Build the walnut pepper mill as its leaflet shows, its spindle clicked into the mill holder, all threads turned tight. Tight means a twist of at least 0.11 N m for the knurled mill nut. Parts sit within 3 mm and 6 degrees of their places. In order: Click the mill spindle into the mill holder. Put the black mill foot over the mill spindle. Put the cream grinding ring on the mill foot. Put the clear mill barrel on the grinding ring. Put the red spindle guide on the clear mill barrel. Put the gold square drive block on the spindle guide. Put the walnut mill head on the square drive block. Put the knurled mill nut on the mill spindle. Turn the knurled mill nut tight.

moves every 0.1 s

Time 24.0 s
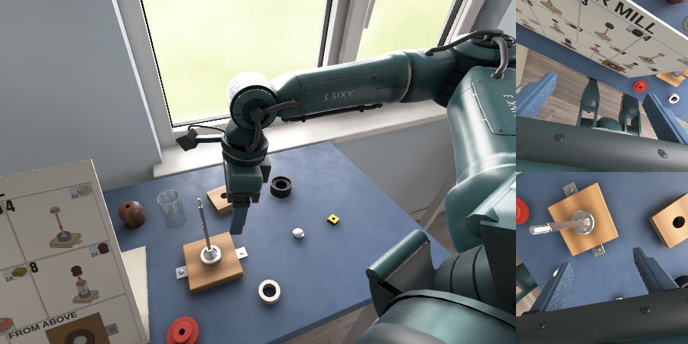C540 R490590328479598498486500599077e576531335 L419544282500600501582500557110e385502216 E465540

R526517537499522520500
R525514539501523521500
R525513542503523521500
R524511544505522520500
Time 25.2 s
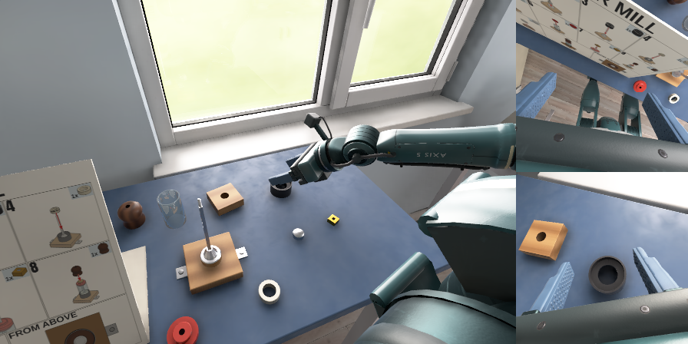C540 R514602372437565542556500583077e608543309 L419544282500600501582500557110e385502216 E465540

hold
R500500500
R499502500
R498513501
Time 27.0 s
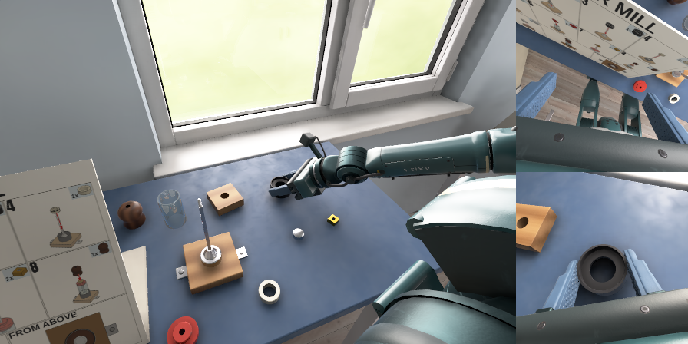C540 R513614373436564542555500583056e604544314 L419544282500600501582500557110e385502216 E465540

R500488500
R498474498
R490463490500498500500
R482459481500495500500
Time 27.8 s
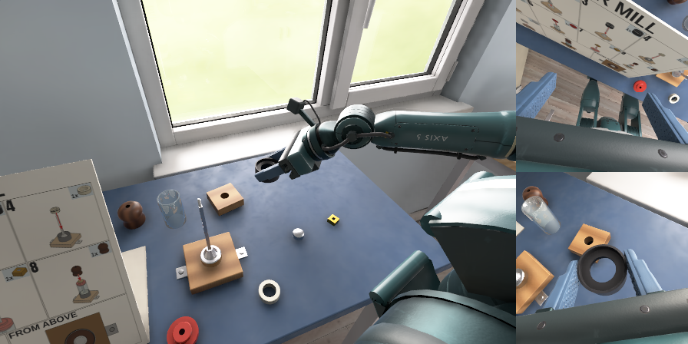C540 R501588358428565524532500595056e607542311 L419544282500600501582500557110e385502216 E465540

R473464463500469500500
R473465462500468500500
R474467461499468500500e479489523 Le500500499
R475468460499468500500
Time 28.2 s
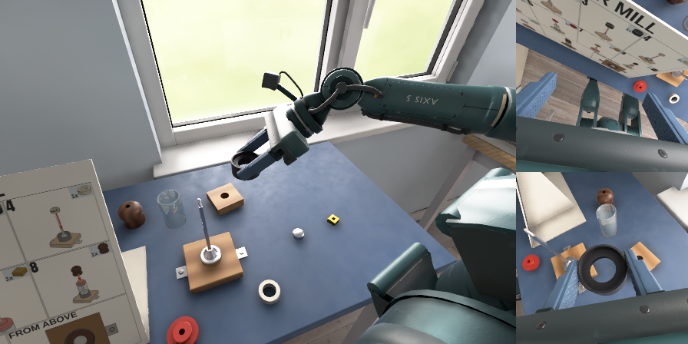C540 R490573341424565489486500599056e600540318 L419544282500600501582500557110e385502216 E465540

R475469460500470501500
R475473459499472501500
R475479459499475500500
R478488463500480500500
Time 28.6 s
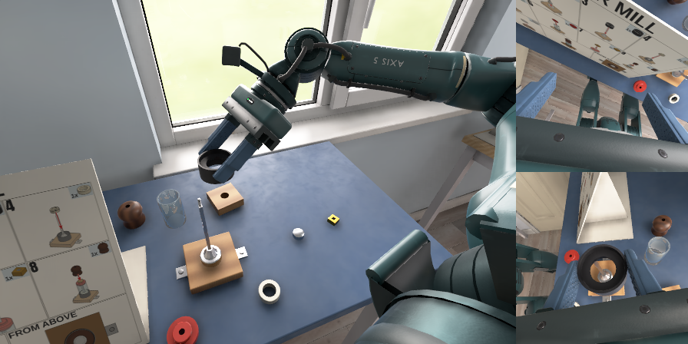C540 R480561324435564459447500585056e587534329 L419544282500600501582500557110e385502216 E465540

R484502473500488501500e481493511
R492512485
R497511494500499500500
hold
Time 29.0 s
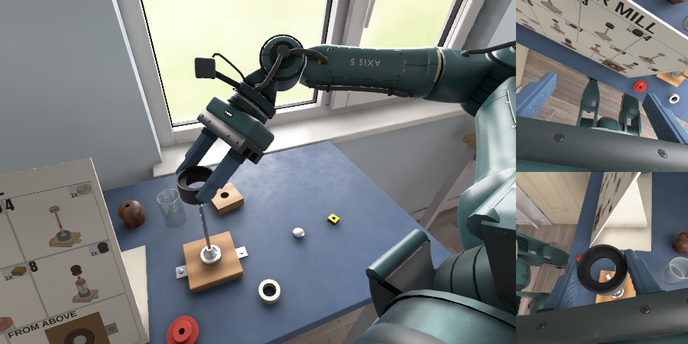C540 R475563316440564452438500578056e582532332 L419543282500600501582500557110e385502216 E465540

hold
hold
R500512500
R499525499
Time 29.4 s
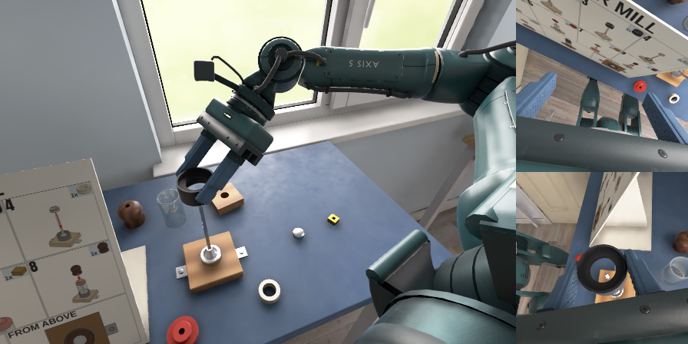C540 R475565316440564452438500578056e582532332 L419543282500600501582500557110e385502216 E465540

R499536499
R500540499
R501542499
R501542499500500500500
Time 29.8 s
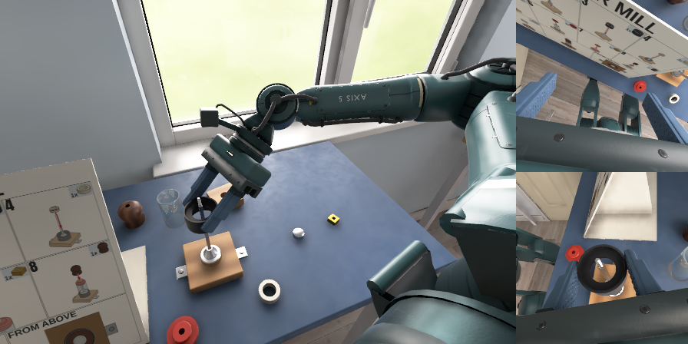C540 R475582316440564452438500578056e581538333 L419543282500600501582500557110e385502216 E465540

R500542500e495511503
R500542500e492509504
R500536499500500500500
R501527500
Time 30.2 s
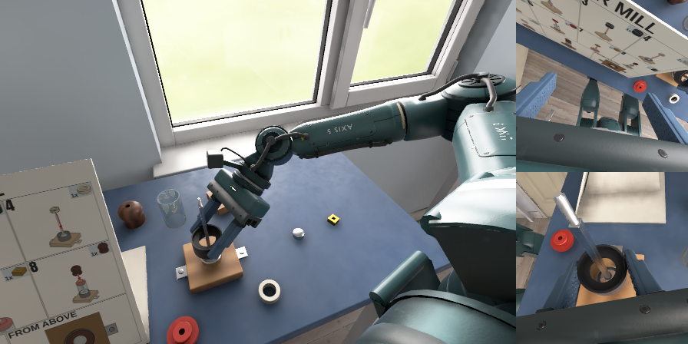C540 R474599316440564452438500578056e579543334 L419544282500600501582500557110e385502216 E465540

R501515500
R500505500
hold
hold
R500500500
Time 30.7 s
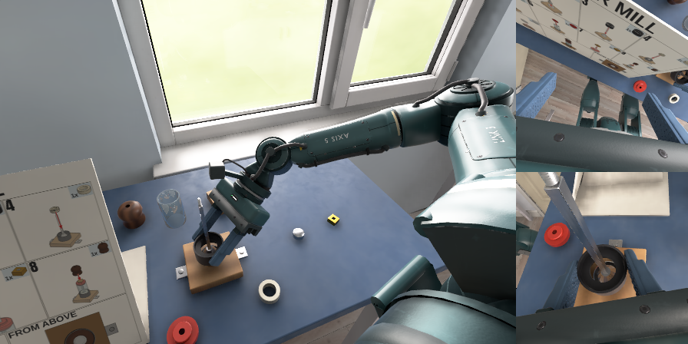C540 R475603316440564452438500578056e578544334 L419544282500600501582500557110e385502216 E465540

R500502501
R499505501
R499506501
R499505501
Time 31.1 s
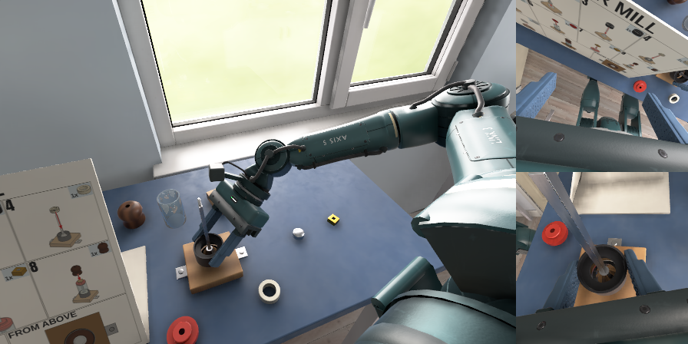C540 R474605316440564452438500578056e577545335 L419544282500600501582500557110e385502216 E465540

R500505501
R500506500
R500506500
R500506500
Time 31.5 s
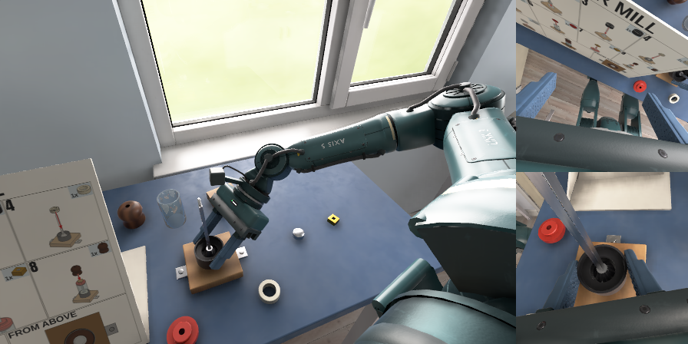C540 R474607316440564452438500578056e577546335 L419544282500600501582500557110e385502216 E465540

R500505500
R500505500
R500504500
R500500500500500500500
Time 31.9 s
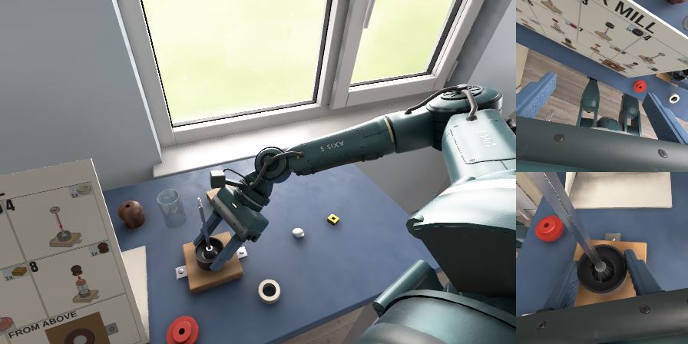C540 R474609317440564453438499578056e577547335 L419544282500600501582500557110e385502216 E465540

hold
hold
hold
hold
R500500500500500500519
